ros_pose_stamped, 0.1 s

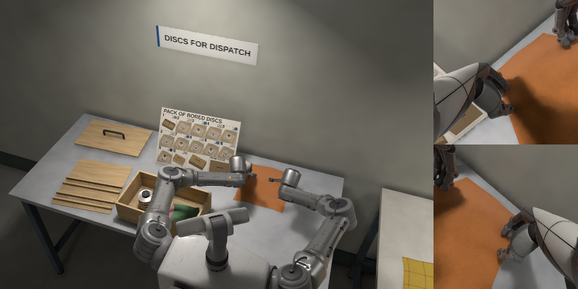R 807 -114 27, 0 0 -100, 100 7 0, 35, tips 14 25 134, 25 76 136, 6 77 136, -12 77 131. L 805 88 28, 0 0 -100, -100 6 0, 34, tips 14 -26 134, 25 -76 135, 7 -76 135, -11 -77 131. Base. Camera -551 -181 1539, 70 22 -68, 32 -95 2
right_pose: {position: {x: 0.8070, y: -0.1139, z: 0.0274}, orientation: {x: 0.683, y: 0.730, z: 0.000, w: 0.001}}
right_gripper: {position: 0.0349}
right_thumb: {thumb_x: 0.0144, thumb_y: 0.0251, thumb_z: 0.1342}
right_index: {index_x: 0.0248, index_y: 0.0757, index_z: 0.1357}
right_middle: {middle_x: 0.0063, middle_y: 0.0766, middle_z: 0.1356}
right_ring: {ring_x: -0.0117, ring_y: 0.0768, ring_z: 0.1313}
left_pose: {position: {x: 0.8051, y: 0.0883, z: 0.0281}, orientation: {x: 0.686, y: -0.728, z: -0.002, w: 0.000}}
left_gripper: {position: 0.0344}
left_thumb: {thumb_x: 0.0145, thumb_y: -0.0257, thumb_z: 0.1339}
left_index: {index_x: 0.0245, index_y: -0.0762, index_z: 0.1354}
left_middle: {middle_x: 0.0067, middle_y: -0.0764, middle_z: 0.1353}
left_ring: {ring_x: -0.0113, ring_y: -0.0769, ring_z: 0.1315}
base: {forward: 0.0000, left: 0.0000, turn_left: 0.000}

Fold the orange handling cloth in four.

right_pose: {position: {x: 0.8069, y: -0.1139, z: 0.0213}, orientation: {x: 0.683, y: 0.730, z: 0.001, w: 0.002}}
right_gripper: {position: 0.0350}
right_thumb: {thumb_x: 0.0145, thumb_y: 0.0249, thumb_z: 0.1343}
left_pose: {position: {x: 0.8050, y: 0.0881, z: 0.0220}, orientation: {x: 0.686, y: -0.728, z: -0.002, w: 0.000}}
left_gripper: {position: 0.0345}
left_thumb: {thumb_x: 0.0144, thumb_y: -0.0263, thumb_z: 0.1339}
base: {forward: 0.0001, left: 0.0000, turn_left: 0.000}
